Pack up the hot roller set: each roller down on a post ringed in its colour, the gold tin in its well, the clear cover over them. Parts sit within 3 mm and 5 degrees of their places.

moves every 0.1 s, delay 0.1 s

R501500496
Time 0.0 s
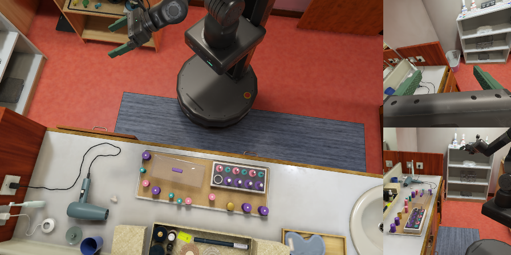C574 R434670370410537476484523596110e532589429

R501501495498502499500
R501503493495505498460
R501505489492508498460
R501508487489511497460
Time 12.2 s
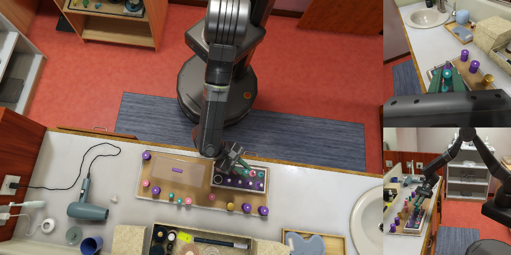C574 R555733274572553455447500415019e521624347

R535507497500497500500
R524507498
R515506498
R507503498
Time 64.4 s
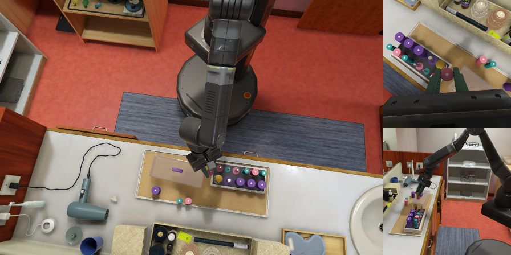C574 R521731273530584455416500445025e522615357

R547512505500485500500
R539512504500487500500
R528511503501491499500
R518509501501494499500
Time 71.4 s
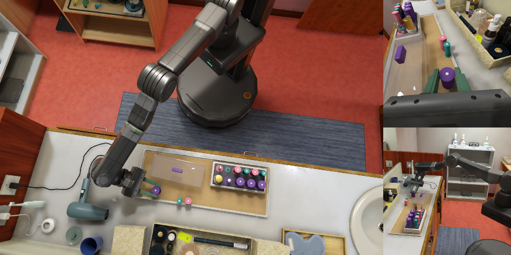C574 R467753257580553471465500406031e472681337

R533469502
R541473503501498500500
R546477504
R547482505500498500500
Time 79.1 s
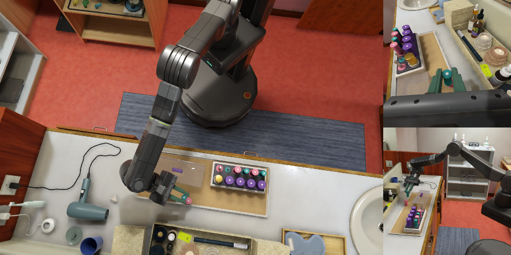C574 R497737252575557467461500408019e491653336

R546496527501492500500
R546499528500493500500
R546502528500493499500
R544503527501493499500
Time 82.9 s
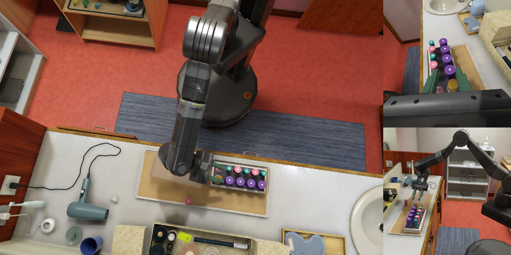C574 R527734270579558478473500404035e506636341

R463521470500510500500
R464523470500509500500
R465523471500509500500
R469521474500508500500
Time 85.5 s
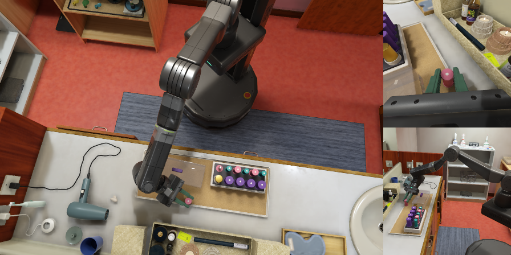C574 R498757247571557458449500414025e491664331

R504487503
R508476507500498500500
R513469511500497500500
R518466517500495500500
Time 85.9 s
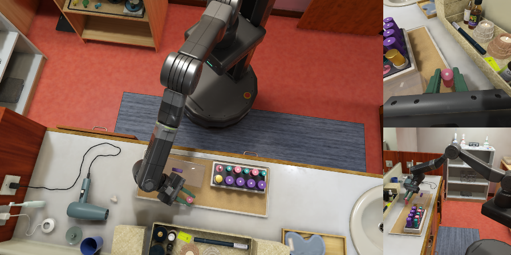C574 R500750249571557460451500413025e492658333

R523468522500494500500
R528474527501493500500
R532483531501492500500
R534493533500491500500
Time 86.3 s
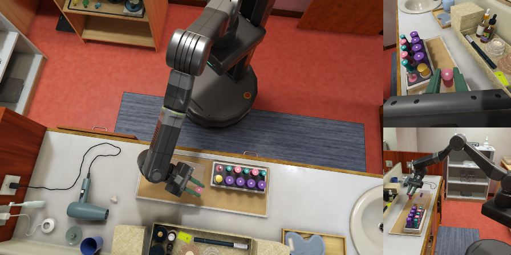C574 R510736259574557465458500409025e498642339

R534501533500491500500
R530506529501493500500
R524508523501494499500
R517508516500495499500
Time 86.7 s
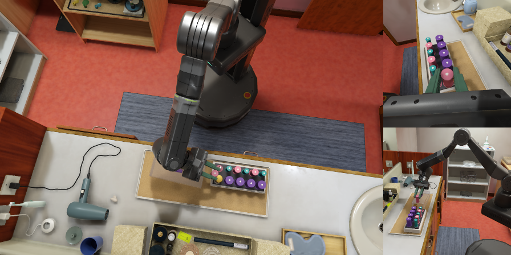C574 R525734274577558474469500405025e505632344

R511506510500497500500
R505504504
hold
hold
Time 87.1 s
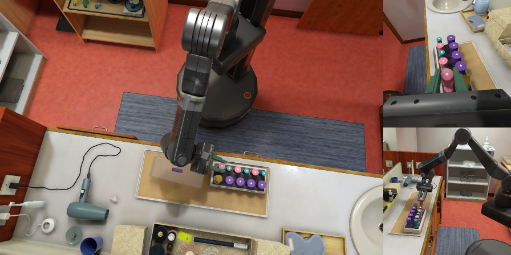C574 R530736280579557478474500404025e507631344

hold
R500505499
R501508499
R500511499
R500512499
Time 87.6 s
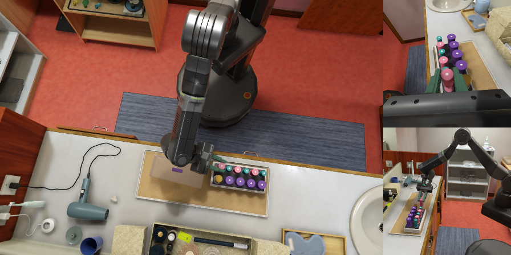C574 R530737280579557478474500404025e507632343

R500514498
R500515498
R500517499
R499518499
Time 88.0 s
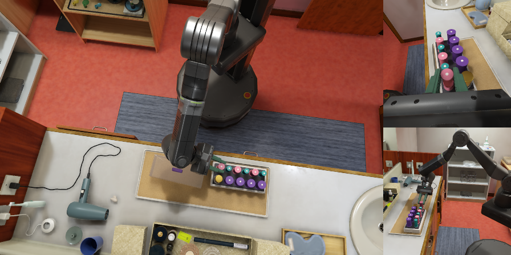C574 R531743280579557478474500404025e506635341

R499514498
R500508498500500500510
R500505499500500500507
hold
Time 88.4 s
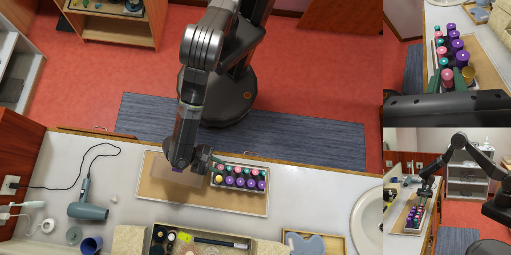C574 R530748280579557478474500404025e505639339

hold
R500502498
hold
hold
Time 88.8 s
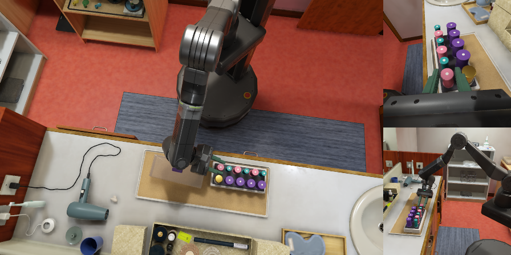C574 R530748280579557478474500404032e505639339

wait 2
R500496499
R499488498
R493480498
R486474497
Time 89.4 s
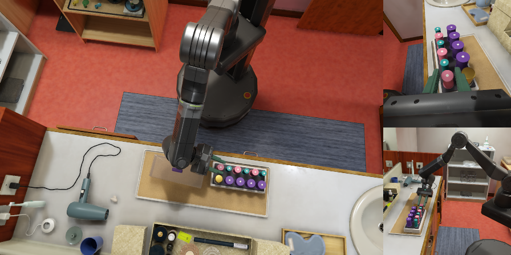C574 R530745280579557478474500404032e506637340

R472478497501499501500
R460486496501498501500
R454495495501498501500
R452502494500498501500
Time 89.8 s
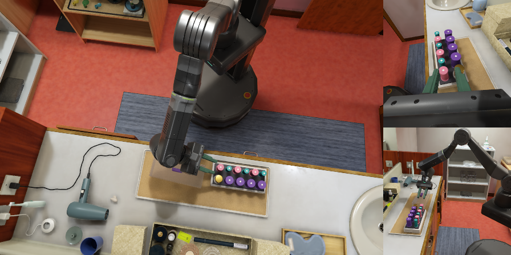C574 R519735279579558480475500403032e501633344

R453507495500498501500
R455512495
R461514495500499501500
R469514496500499501500
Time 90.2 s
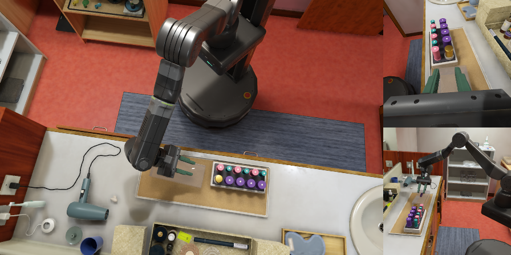C574 R498737277578559482477500403032e490641343

R479511497
R486509498
R493506498
hold
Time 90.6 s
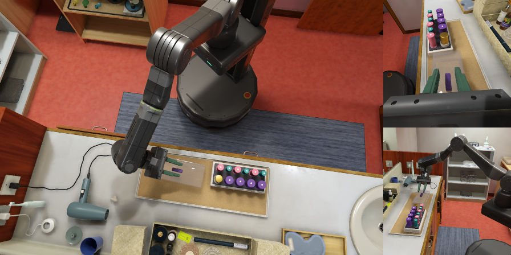C574 R488741277578560483478500402032e484648342

hold
hold
R500505498501499500500
R500509498
R500514498
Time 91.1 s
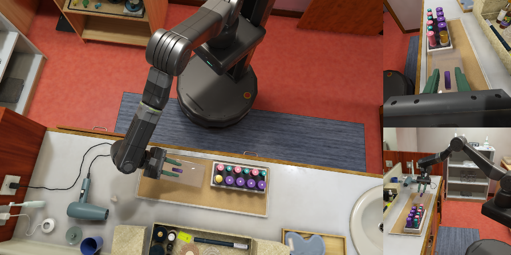C574 R487742276578560483479500402032e484649341

R500516498
R500514498
R500509499
R499504499
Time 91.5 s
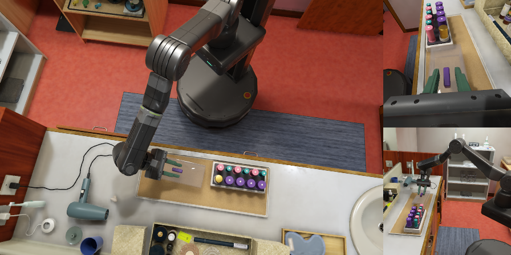C574 R487748276578560484479500402032e483652340

hold
R499502498500500500477
hold
hold
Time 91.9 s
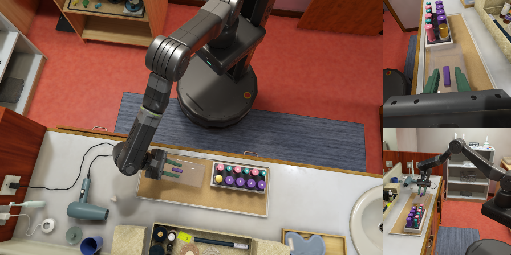C574 R487748276578560484479500402032e483653340

hold
R500501498
R500495499
R500486499500500500496
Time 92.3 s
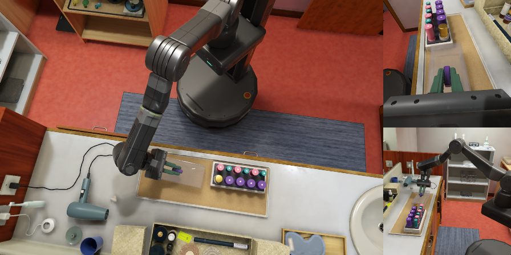C574 R487748276578560483479500402013e483653340

R500475498500500500504
R502466498
R509462497
R517462497
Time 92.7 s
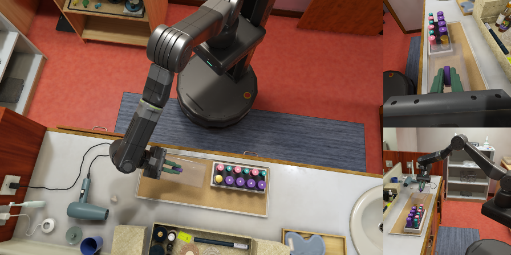C574 R488735276578560483479500402013e485645343

R526468496500499500500
R533475495500498500500
R539484494
R542491494501498500500
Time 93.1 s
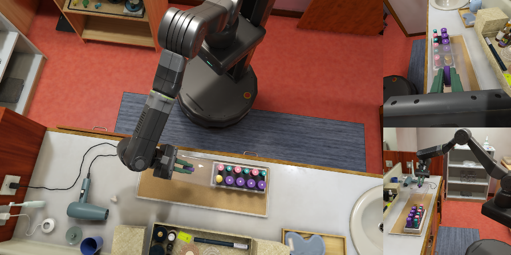C574 R501721275578560484481500402013e493634346

R544496494
R544500494500498500500
R544503495
R544505495500498499500
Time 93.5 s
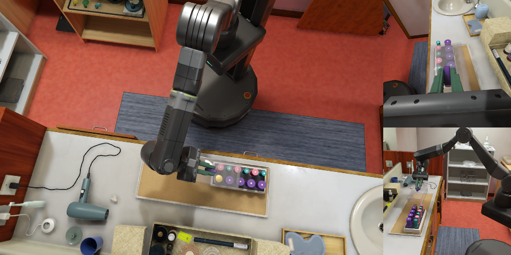C574 R521720274578561487483500401013e504629346

R543507495
R542509494500499500500
R539508495500499500500
R534507495500498500500
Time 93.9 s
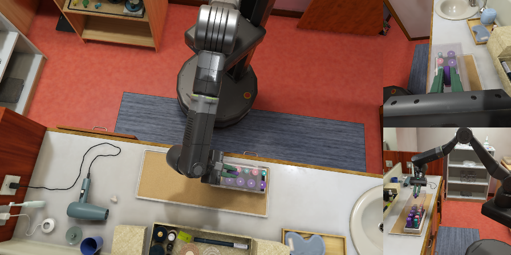C574 R540722272579560488485500401013e514628345

R524506496
R516505497
R507503498
hold
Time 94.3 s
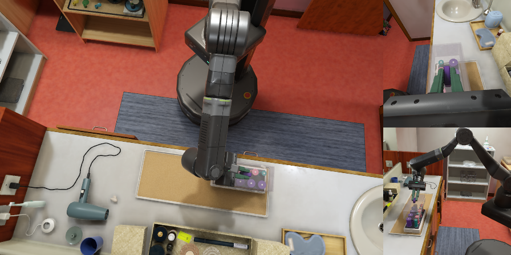C574 R550724272579560490487500401013e520629343

R500501498
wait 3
R499505498
R499509498
R500515498
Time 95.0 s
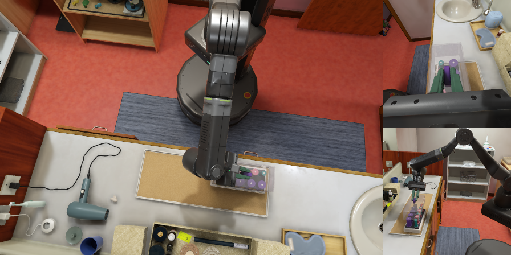C574 R550725271579560490487500401013e520629343

R500519498
R500517499
R500512499
R500515499
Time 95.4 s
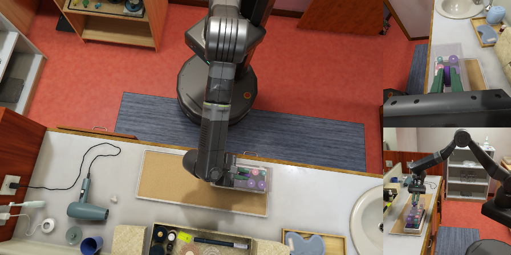C574 R550731271579560490487500401013e520633340

R499519498
R499516498
R500511498
R500508499
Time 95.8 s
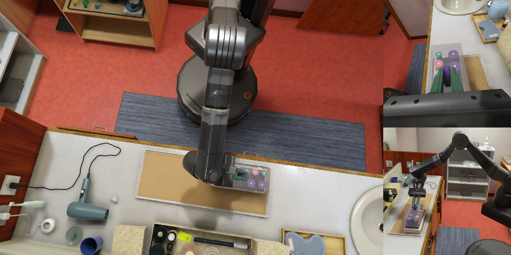C574 R550737271579560490487500401013e520636338

R500507499
R500507498
R500507498
R499505498
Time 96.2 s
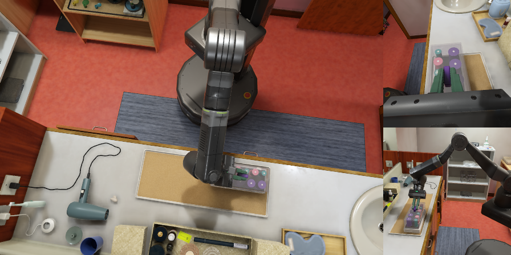C574 R550740272579560490487500401013e519638337

hold
hold
R500503498
R500502498
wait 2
R500502498500500500500
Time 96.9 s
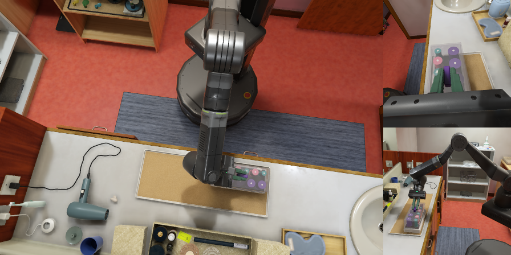C574 R550741271579560489487500401013e519639336

hold
hold
hold
hold
R500502498500500500524
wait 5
R500502499
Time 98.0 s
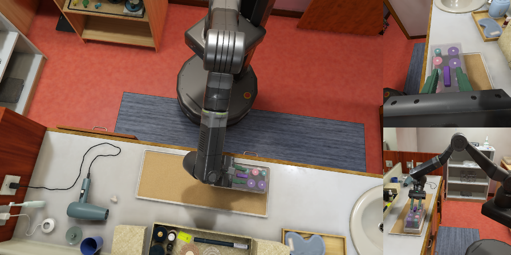C574 R550741271579560489487500401037e519639336

R500499499
R500494498
R498485498
R496474499
R491467500
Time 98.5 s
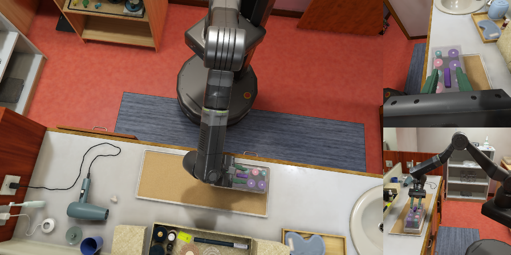C574 R550737271579560489487500401037e519636338

R485464500
R480465501
R477468502
R478477501
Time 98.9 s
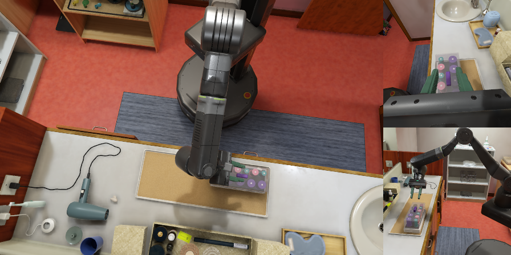C574 R544721272579560489487500401037e517628345

R483486500
R491494499
hold
R500501498
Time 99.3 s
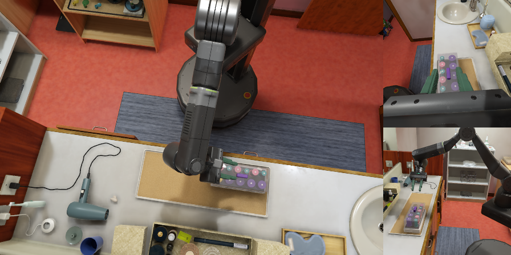C574 R537713273579560489487500401037e514624348

R500502498
hold
hold
hold
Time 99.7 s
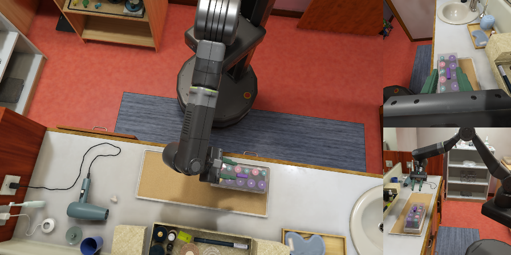C574 R536713273579560489487500401037e514624348

hold
hold
hold
hold
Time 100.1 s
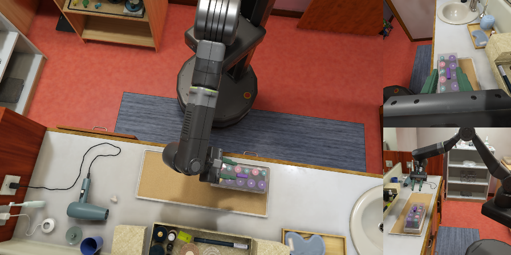C574 R536713273579560489487500401037e514624348

done
